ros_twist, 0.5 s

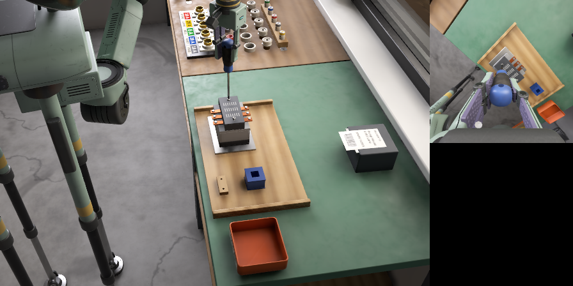R 579 -14 271, 0 0 -100, 60 -80 0, 31. Base. Camera 219 -1094 1012, 20 69 -69, 96 -30 -1

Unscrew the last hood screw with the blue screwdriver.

twist: {linear: {x: 0.004, y: -0.007, z: 0.000}, angular: {x: 0.00, y: 0.00, z: 2.23}}
gripper: {position: 0.022}
cmd_vel: {linear: {x: 0.000, y: 0.000}, angular: {z: 0.000}}
